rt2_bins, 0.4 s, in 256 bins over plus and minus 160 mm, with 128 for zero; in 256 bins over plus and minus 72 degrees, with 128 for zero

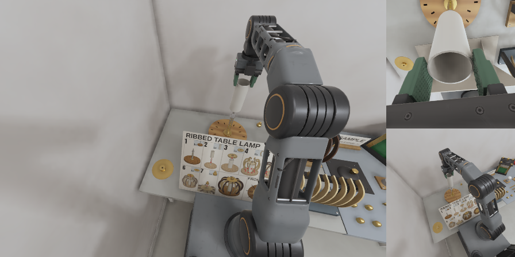R 566 63 378, 0 0 -100, 2 -100 0, 55. Base. Camera 14 179 737, 61 10 -79, 17 -99 0

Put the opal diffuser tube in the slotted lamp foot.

0 129 128 107 128 128 128 121 128 128 128
